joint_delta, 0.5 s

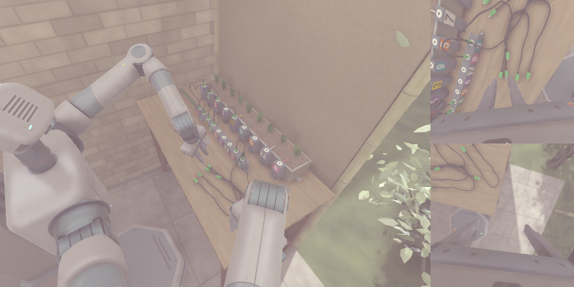R joints -4 116 15 124 -63 84 -143, 406 -446 259, 0 0 -100, 0 -100 0, 128. L joints 110 14 -110 117 -96 72 39, 544 0 117, 29 2 -96, -86 -44 -27, 30. Torso joints 635. Base. Camera 219 -554 885, 40 56 -73, 81 -59 -1

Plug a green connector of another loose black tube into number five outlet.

R500502502502501498503500 L436249434221779738225500
